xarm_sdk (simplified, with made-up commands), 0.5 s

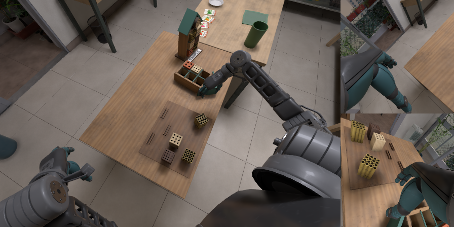R 351 -497 133, 1 -1 -100, 44 90 -1, 69, tips 15 4 124, 24 89 125, 7 89 126, -10 40 65. L 439 130 318, 0 0 -100, -100 0 0, 96, tips 15 12 123, 21 -106 124, 4 -106 125, -13 -107 122. Base. Camera 202 -43 794, 29 -30 -91, -71 -70 0
right.set_servo_cartesian([350.5, -496.7, 133.3, -179.5, 0.9, 154.1])
right.set_gripper_position(615)
right.move_thumb(15.2, 4.4, 124.3)
right.move_index(24.2, 88.5, 125.4)
right.move_middle(6.5, 89.1, 125.5)
right.move_ring(-9.9, 40.4, 65.5)
left.set_servo_cartesian([438.7, 130.3, 318.0, 180.0, 0.0, -90.0])
left.set_gripper_position(850)
left.move_thumb(15.1, 12.0, 123.1)
left.move_index(21.1, -105.7, 124.2)
left.move_middle(4.0, -106.2, 125.3)
left.move_ring(-12.5, -106.9, 121.5)
base.move(0.0, 0.0, 0.0)

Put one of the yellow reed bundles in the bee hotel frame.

right.set_servo_cartesian([302.2, -390.4, 128.8, -180.4, 0.6, 163.8])
right.set_gripper_position(617)
right.move_thumb(15.2, 4.5, 124.3)
right.move_index(24.2, 88.7, 125.4)
right.move_middle(6.5, 89.7, 125.6)
right.move_ring(-9.9, 40.3, 65.5)
left.set_servo_cartesian([438.9, 130.1, 317.9, 180.0, 0.0, -90.0])
base.move(-0.1, 0.0, 0.0)
